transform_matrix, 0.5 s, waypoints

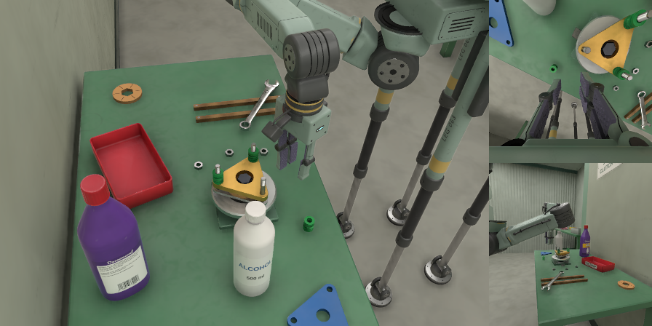R 552 213 155, 0 1 -100, 39 -92 -1, 33. Base. Camera 847 765 816, -22 -64 -73, -95 31 2
matrix: 0.922 0.387 -0.001 0.552 0.387 -0.922 0.006 0.213 0.002 -0.005 -1.000 0.155; gripper: 0.033
base: 0.000 0.000 0.000

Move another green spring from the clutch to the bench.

matrix: 0.922 0.386 -0.002 0.598 0.386 -0.922 0.001 0.124 -0.002 -0.001 -1.000 0.159
